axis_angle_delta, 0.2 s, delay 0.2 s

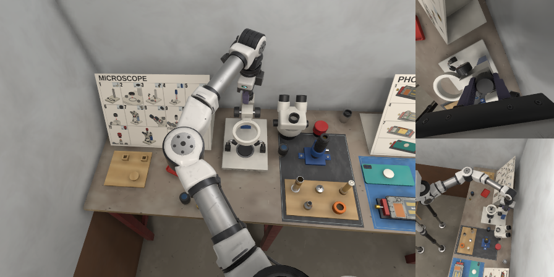R 858 -106 205, 2 0 -100, 88 -48 1, 37. Base. Camera 268 73 924, 53 -2 -85, -17 -98 -8

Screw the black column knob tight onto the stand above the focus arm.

position: -0.2 0.0 0.0; rotation: 0.02 0.03 -1.00 11.1; gripper: 5.2
base: 0.0 0.0 0.0
